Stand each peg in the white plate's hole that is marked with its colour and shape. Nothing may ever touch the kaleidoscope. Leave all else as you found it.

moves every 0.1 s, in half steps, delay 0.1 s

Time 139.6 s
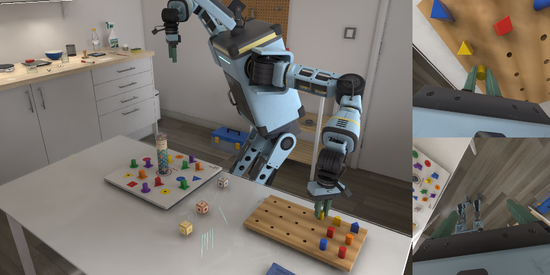C525 R457592692500600499475501597110e490528762 L601688491500600500402500481020e632593549

hold
L500478500
L497456501e504462502
L484438505500502500500e501444498
L465430512500506500500
L439436519502510501500
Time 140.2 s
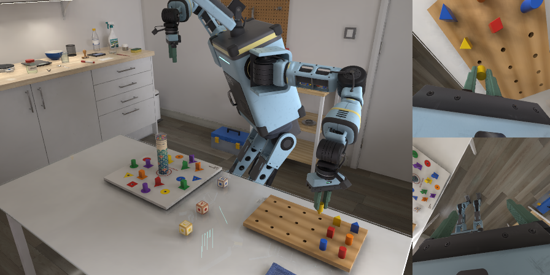C525 R457592692500600499475501597110e491528762 L597676492500600499401500483020e632583549

L418450526502514501500
L402468531501516498500e482486473
L396486533501518498500e477500466
L394496532502520501500
L396498533502520501500
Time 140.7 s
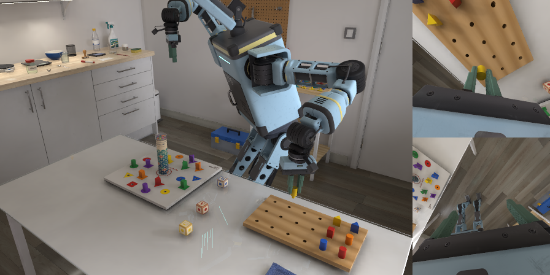C525 R457592692500600499475501597110e491528762 L575668499501600500400501497020e629579544

L394498534500520500500e454510448
L394500534500522500500e447516445
L394500532499522502500e440516445
L396500533500522500500e431516445
L395500535500522500500
